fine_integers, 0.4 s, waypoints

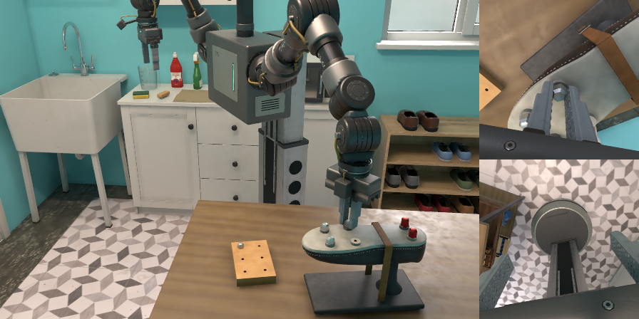R 381 -64 399, 0 0 -100, 0 -100 0, 110. L 186 787 185, 0 0 -100, -27 96 0, 15. Camera 765 1437 726, -39 -82 -42, -90 44 -1
38132,-6401,39850,31411,-3,-1,11000,18649,78674,18533,4318,-31114,48,1478

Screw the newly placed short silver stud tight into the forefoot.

38170,-6391,39843,31412,-23,-12,11000,18657,78694,18396,-10474,-29605,63,977
